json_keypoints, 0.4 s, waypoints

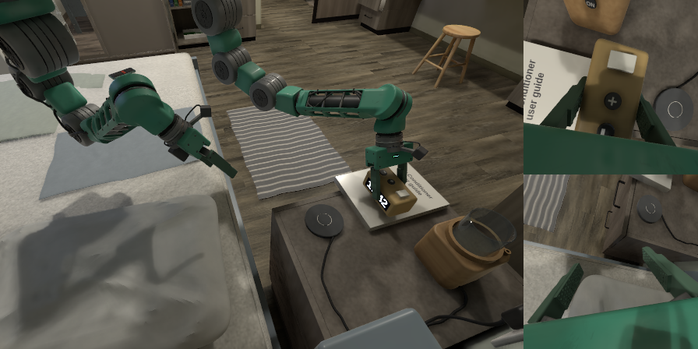R 369 4 225, 26 49 -83, 93 11 36, 104. L 656 368 138, 48 -16 -86, -31 -95 0, 69. Base. Camera 802 -166 681, -56 39 -73, 58 81 -1
{"right": {"points": [338.1, -54.6, 325.2, 311.9, -2.7, 203.3, 426.9, 11.2, 247.6]}, "left": {"points": [598.3, 387.3, 241.9, 641.8, 325.6, 138.5, 669.8, 410.6, 138.2]}, "base": [0.0, 0.0, 0.000]}

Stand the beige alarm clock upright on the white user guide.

{"right": {"points": [338.5, -54.4, 325.3, 312.3, -2.5, 203.4, 427.3, 11.4, 247.6]}, "left": {"points": [591.6, 433.1, 228.1, 636.2, 374.1, 124.6, 662.3, 454.2, 124.5]}, "base": [-0.1, 0.0, 0.000]}
